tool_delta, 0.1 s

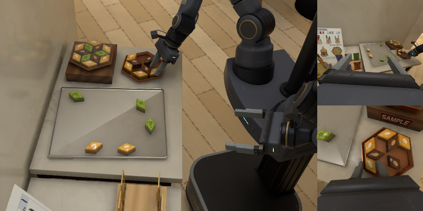R 51 1065 1186, -42 89 -16, -35 0 94, 41. L 251 800 667, -90 29 32, 33 -2 94, 110. Base. Camera 1104, 4 73 68, 100 -6 0

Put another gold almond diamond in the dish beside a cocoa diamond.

R504500493500500500500 L500500500
